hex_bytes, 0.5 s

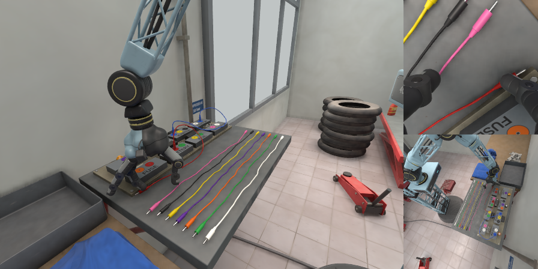R -146 339 464, 9 100 1, -99 9 -8, 74, tips 0 -50 176, 30 124 157, 0 48 178, -30 124 157. Base. Camera 378, -2 39 92, 100 5 0

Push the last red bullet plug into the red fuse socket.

8177F387780080080084B8008008008008008008007F37FB800800800800800800
